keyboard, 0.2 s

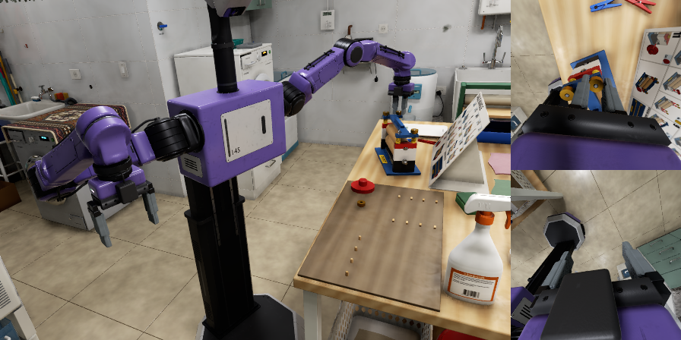R -293 392 618, 0 100 0, -72 0 -69, 94. L 598 471 1537, 0 100 0, 77 0 -63, 26. Base. Camera 661, -4 42 91, 100 9 0

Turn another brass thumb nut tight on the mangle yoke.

L> z15
